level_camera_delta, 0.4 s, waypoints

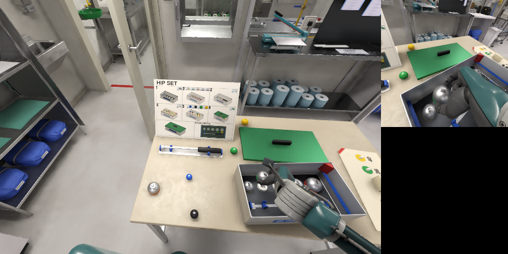R 281 582 269, -26 90 35, 82 1 58, 26, tips 15 18 124, 15 74 125, 6 45 63, -10 42 56, -22 42 51. Base. Camera 693, 0 74 67, 100 0 0

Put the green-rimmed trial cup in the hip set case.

R527559501500507499484t501522495i503478495m500500500r500499501l501499500 B500500500
